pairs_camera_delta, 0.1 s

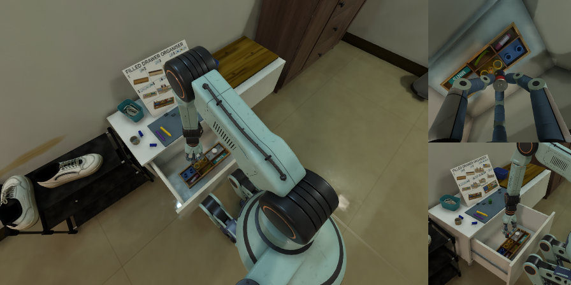R -109 84 936, -5 56 82, -90 -38 21, 21, tips 0 -18 146, 17 10 146, -16 9 146. Base. Camera 1048, 0 -46 -89

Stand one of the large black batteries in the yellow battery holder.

position x=+0 y=+23 z=+45 rotation rx=-0.1 ry=-3.2 rz=-4.9 grip=-15 thumb thumb_x=+0 thumb_y=+8 thumb_z=-3 index index_x=-11 index_y=-6 index_z=-5 middle middle_x=+11 middle_y=-6 middle_z=-5 | base forward=+0 left=+0 turn_left=+0.0
